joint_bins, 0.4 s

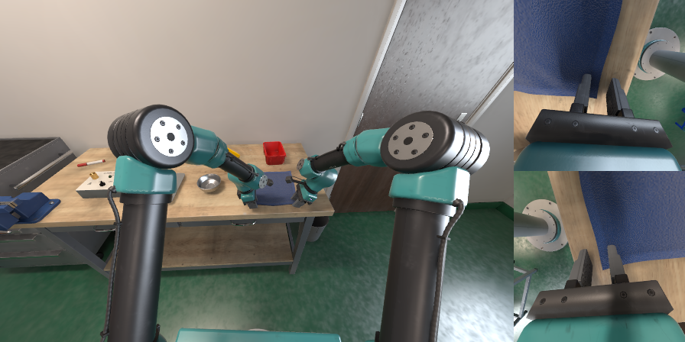R joints -6 37 106 10 35 -96, 588 -165 902, 3 44 -90, 100 5 6, 28. L joints -22 41 111 -15 27 -54, 578 34 899, 6 -24 -97, -100 -4 -5, 28. Camera 55 2 1512, 78 2 -63, 3 -100 0

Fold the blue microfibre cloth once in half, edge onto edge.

128 129 128 128 127 127 51 128 129 129 126 126 129 51
